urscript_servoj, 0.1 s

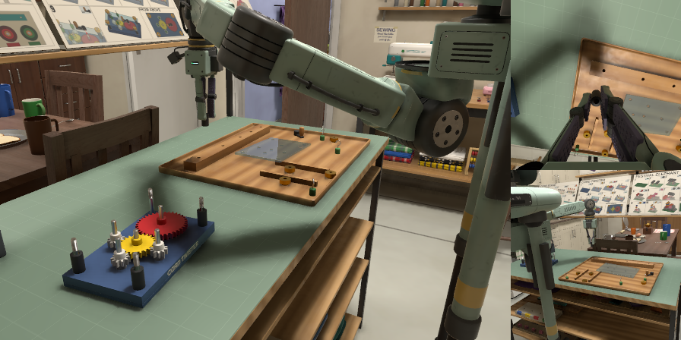R joints -50 112 79 93 67 98 -59, 731 -6 162, 1 0 -100, 21 -98 1, 16. Torso joints 601. Base. Camera 166 795 384, 43 -83 -36, -88 -47 0
servoj([-0.8768, 1.9577, 1.3848, 1.6318, 1.1721, 1.7109, -1.0291])
rq_move(222)
set_torso([0.601])
set_base([0.000, 0.000, 0.0000])

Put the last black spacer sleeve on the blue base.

servoj([-0.9988, 1.9424, 1.3606, 1.6631, 1.1761, 1.7316, -0.9265])
rq_move(237)
